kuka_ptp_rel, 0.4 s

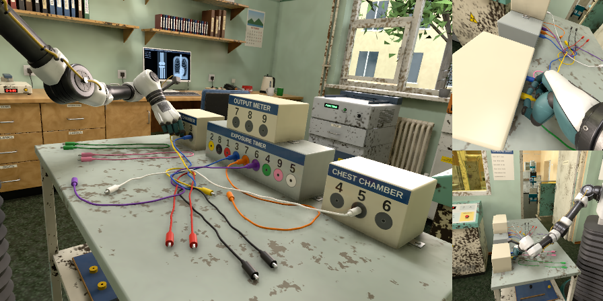R joints 34 21 54 -21 -96 137, 477 -547 837, 28 -26 -92, -79 -62 -7, 1, tips 16 35 106, 18 58 109, 7 45 63, -11 43 56, -22 42 51. Torso joints 373. Base. Camera -608 -790 1109, 96 6 -27, 9 -99 8

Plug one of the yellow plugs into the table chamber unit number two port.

PTP_REL {A1 0.11, A2 0.00, A3 -0.25, A4 0.00, A5 0.13, A6 0.00}
GRIP(13.1)
SET_thumb({thumb_x 0.9, thumb_y -9.1, thumb_z 2.1})
SET_index({index_x -1.2, index_y 11.2, index_z 0.5})
SET_middle({middle_x 0.0, middle_y -2.0, middle_z 5.9})
SET_ring({ring_x 0.2, ring_y -2.0, ring_z 3.0})
SET_little({little_x -1.2, little_y -0.2, little_z 2.3})
